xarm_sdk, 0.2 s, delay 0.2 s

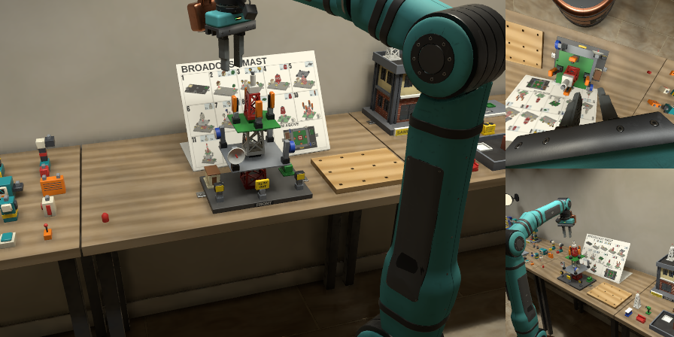R 548 243 345, 2 0 -100, -53 84 -1, 30. Camera -605 434 707, 86 -18 -48, -21 -98 0
arm.set_servo_cartesian([547.8, 243.2, 344.6, -179.6, 0.9, -147.7])
arm.set_gripper_position(230)

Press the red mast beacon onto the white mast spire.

arm.set_servo_cartesian([525.3, 354.0, 277.5, -179.9, 0.4, -153.4])
arm.set_gripper_position(229)
